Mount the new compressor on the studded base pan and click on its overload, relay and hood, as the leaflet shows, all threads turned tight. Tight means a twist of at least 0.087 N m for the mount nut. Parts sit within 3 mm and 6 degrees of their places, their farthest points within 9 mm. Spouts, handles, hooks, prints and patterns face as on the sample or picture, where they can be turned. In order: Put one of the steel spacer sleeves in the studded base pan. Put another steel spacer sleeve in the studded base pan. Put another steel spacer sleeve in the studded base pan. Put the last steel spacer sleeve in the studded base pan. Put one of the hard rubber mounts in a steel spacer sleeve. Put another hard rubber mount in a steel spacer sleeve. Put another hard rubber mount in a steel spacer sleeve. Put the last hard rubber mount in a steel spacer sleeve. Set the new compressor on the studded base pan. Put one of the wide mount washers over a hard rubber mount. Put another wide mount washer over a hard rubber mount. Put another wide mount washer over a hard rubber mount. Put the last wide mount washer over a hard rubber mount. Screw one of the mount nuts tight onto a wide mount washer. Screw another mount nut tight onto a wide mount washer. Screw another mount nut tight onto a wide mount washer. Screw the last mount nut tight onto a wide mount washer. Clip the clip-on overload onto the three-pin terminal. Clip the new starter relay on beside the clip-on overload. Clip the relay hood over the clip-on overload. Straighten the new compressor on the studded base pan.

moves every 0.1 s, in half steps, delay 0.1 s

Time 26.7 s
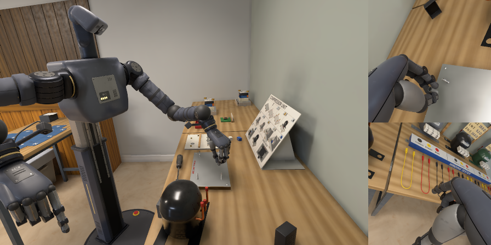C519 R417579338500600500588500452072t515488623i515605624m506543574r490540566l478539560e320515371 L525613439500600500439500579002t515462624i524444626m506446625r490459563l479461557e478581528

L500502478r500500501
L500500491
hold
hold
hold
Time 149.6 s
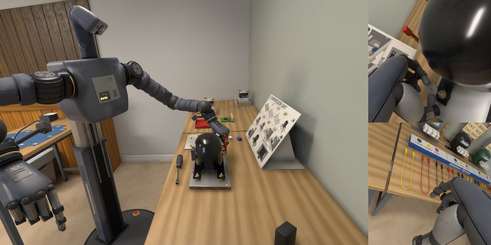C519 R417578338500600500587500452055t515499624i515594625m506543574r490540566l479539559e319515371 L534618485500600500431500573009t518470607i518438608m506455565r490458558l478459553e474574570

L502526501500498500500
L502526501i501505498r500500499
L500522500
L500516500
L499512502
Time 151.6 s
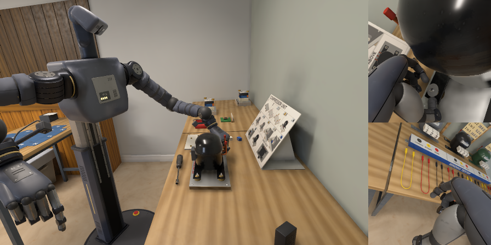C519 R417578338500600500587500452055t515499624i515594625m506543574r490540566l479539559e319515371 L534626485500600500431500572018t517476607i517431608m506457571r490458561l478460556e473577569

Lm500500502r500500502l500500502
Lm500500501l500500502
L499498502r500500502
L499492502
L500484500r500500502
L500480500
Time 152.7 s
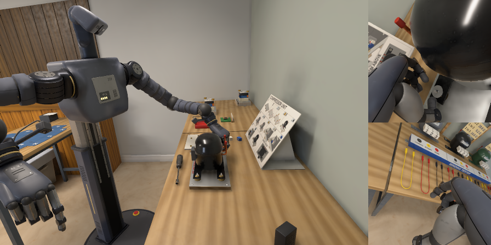C519 R417578338500600500587500452055t515499624i515594625m506543574r490540566l479539559e319515371 L534622486500600500431500572017t517476606i517430608m506457574r490460566l478461559e473575570

L500498509t500502500i500498500
L499496521
L496496540500502500500
L495496557
L492496576500504500500
L491498589
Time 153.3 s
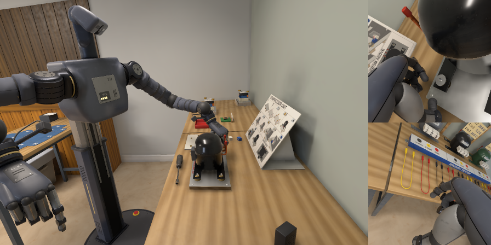C519 R417578338500600500587500452055t515499624i515594625m506543574r490540566l479539559e319515371 L533621495500600500431500573020t517478606i517429608m506457574r490460566l478461559e471570581

L493500599500504500500
L491502602
L491506602500504500500
L491508602500504500500
L491510602500504500500
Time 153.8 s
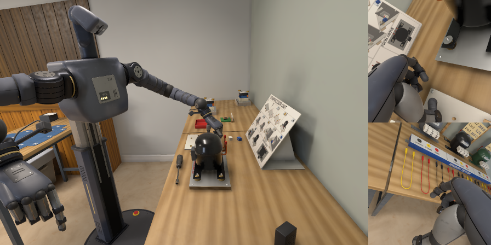C519 R417578338500600500588500452055t515499624i515594625m506543574r490540566l479539559e319515371 L531622521500600500434500575020t517478606i517429608m506457574r490460566l478461559e464552600

L492514600500504500500
L491516598499504502500
L493516594
L494516582502502501500
L493514565
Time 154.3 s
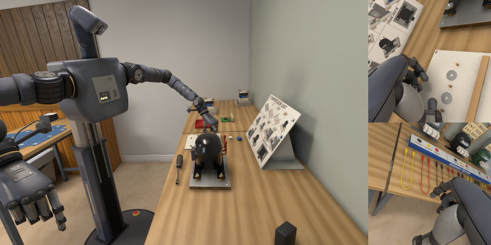C519 R417578338500600500587500452055t515499624i515594625m506543574r490540566l479539559e319515371 L528626547500600500436500577020t517478606i517429608m506457574r490460566l478461559e463531607

L495508547500502500500
L497506530
hold
L498500504
hold
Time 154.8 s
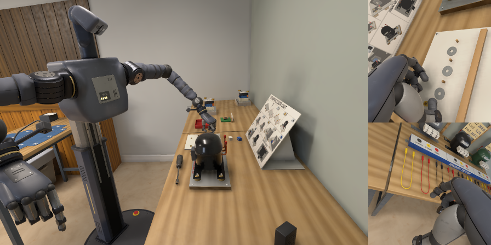C519 R417578338500600500587500452055t515499624i515594625m506543574r490540566l479539559e319515371 L527627556500600500437500578020t517478606i517429608m506457574r490460566l478461559e464526607

hold
L498510499
L498520499
L498530499
L500534500
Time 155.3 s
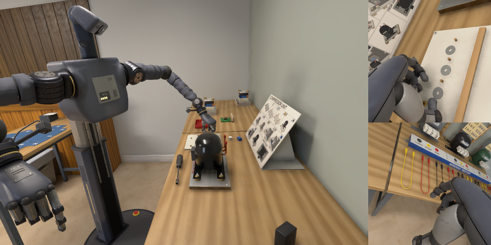C519 R417578338500600500587500452055t515499624i515594625m506543574r490540566l479539559e319515371 L527630556500600500437500578020t517478606i517429608m506457574r490460566l478461559e462532608

L498532499
L500524500
L500514500
hold
hold
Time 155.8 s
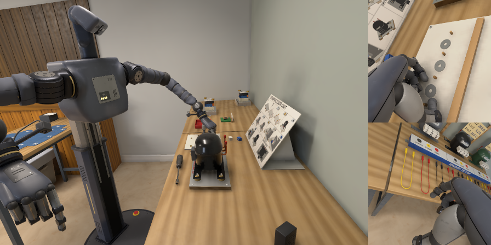C519 R416578338500600500587500452055t515499624i515594625m506543574r490540566l479539559e319515371 L527635556500600500437500578020t517478606i517429607m506457574r490460566l478461559e460539607

hold
Lt500495500i500504501
hold
hold
Li501504501
Li500504501
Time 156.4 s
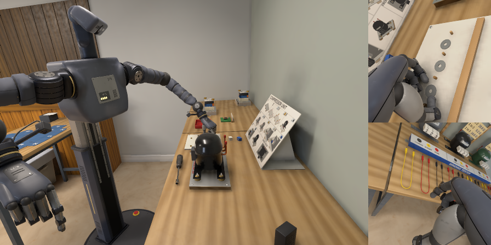C519 R417578338500600500587500452055t515499624i515594625m506543574r490540566l479539559e319515371 L527635556500600500437500578013t517473606i517433607m506457574r490460566l478461559e460539607

Lt500498501i500504501
Lt501497501i500504501
Lt501496501i501504501
Lt501496500i501504501
Lt500500499i500501500
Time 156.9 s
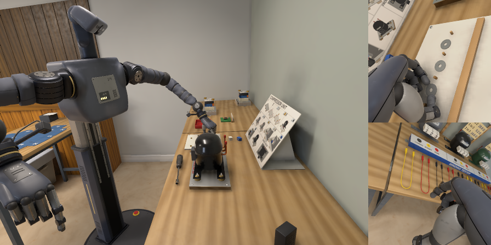C519 R417578338500600500587500452055t515499624i515594625m506543574r490540566l479539559e319515371 L527635556501600500437500578009t517471607i518438608m506457574r490460566l478461559e460539607

Lt500497498i500503498m500500498r500500498l501500499
Lm500500497r500500497l501500497
Lm500500497
Lm500500497r500500497
Lm500500497r500500497l500500498
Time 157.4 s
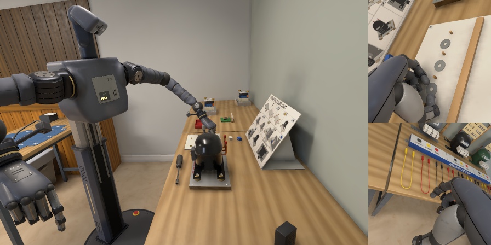C519 R417578338500600500587500452055t515499624i515594625m506543574r490540566l479539559e320515371 L527635556500600500437500578008t517470606i518437607m506457571r491460563l479461556e460539607

hold
Lm500500497r500500497l500499498
hold
Lm500500497r499499498l500499498
hold
L497502501
L497496501m500499499r500499499l500499499
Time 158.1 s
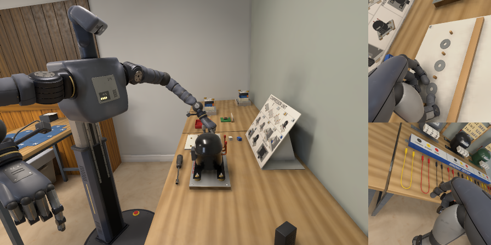C519 R417578338500600500587500452055t515499624i515594625m506543574r490540566l479539559e319515371 L527635556500600500437500578008t517470606i518437607m506456565r490459559l479460553e460539607

L500490500
L502484501i501505499r500499499
L500478500t500499499
L498472499t500500499i501503499m500500501r500500501l500501501
L500470500m500500502
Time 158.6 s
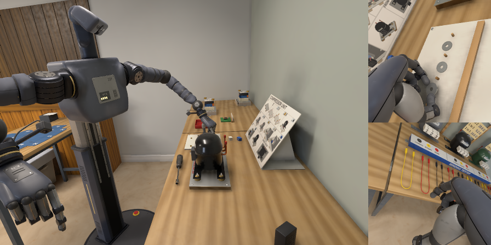C519 R417578338500600500587500452055t515499624i515594625m506543574r490540566l479539559e319515371 L527632556500600500437500578008t517470606i518437608m506456565r490458558l478459552e462532608

L500476500r500500502l501501502
L500484500i500503499m500500502
hold
hold
hold
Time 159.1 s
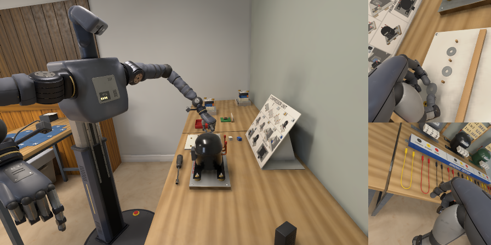C519 R417578338500600500587500452055t515499624i515594625m506543574r490540566l479539559e319515371 L527627556500600500437500578009t517470606i518438608m506456567r490458560l479460554e464526607

L497498492500496500500
L493494481500492500500
L491492472500490500500
L490490466500488500500
L490490466500488500500
